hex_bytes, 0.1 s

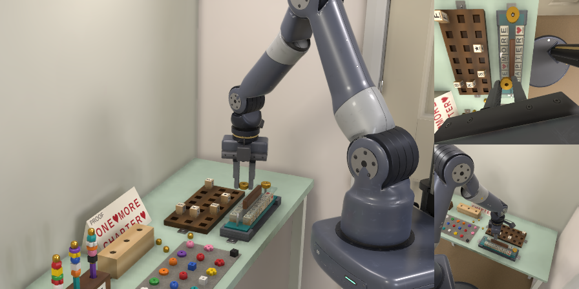R 80 725 1667, 0 100 0, 99 0 -13, 24. Base. Camera 836, 1 35 94, 100 -2 0

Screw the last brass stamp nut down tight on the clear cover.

7537D27FB7FE7EA61FFEF800800800
